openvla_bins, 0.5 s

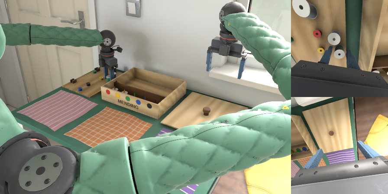R 295 -96 1055, 0 87 50, 84 27 -47, 110. L -188 -98 1455, 0 87 50, 60 40 -69, 44. Base. Camera 671, 0 -87 -50

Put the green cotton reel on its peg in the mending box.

128 128 128 128 128 128 255 128 128 128 128 127 129 79 128 128 128
